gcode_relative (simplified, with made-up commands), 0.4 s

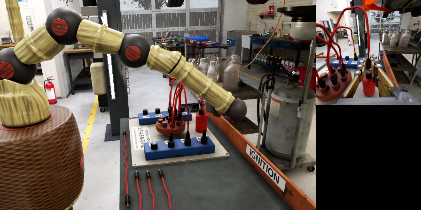R 732 246 175, -20 96 -18, 98 21 3, 14. Base. Camera 479 -814 548, 3 94 -34, 100 -5 -4

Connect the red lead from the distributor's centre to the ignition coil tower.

G91 G1 X-0.4 Y3.5 Z-8.3 A0.0 B0.0 C0.0 S0.1
